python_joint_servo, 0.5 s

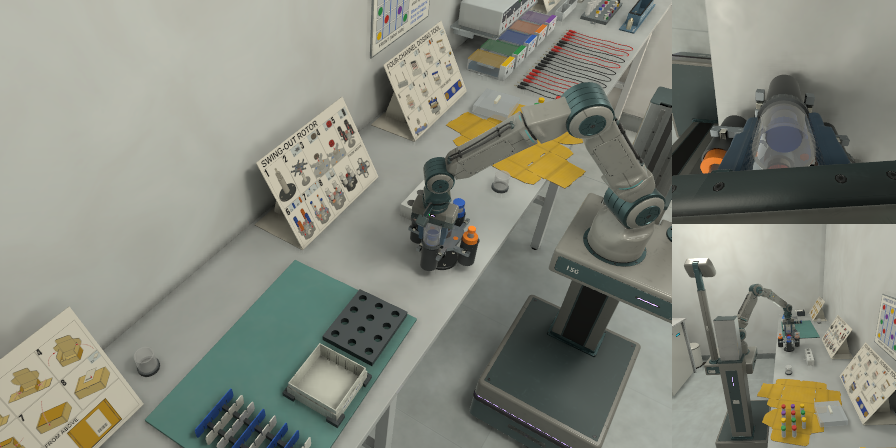R joints 41 31 -15 99 5 53 -66, 368 -409 955, -8 -1 -100, 18 -98 -1, 48. Torso joints 512. Base. Camera 1440 39 2083, -59 -42 -69, -57 82 -1
arm.servo_j([0.708, 0.549, -0.255, 1.722, 0.082, 0.928, -1.157])
arm.gripper.move(0.048)
torso.move(0.512)
base.move(0.000, 0.000, 0.000)

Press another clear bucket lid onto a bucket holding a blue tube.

arm.servo_j([0.741, 0.539, -0.237, 1.762, 0.112, 0.872, -1.198])
arm.gripper.move(0.041)
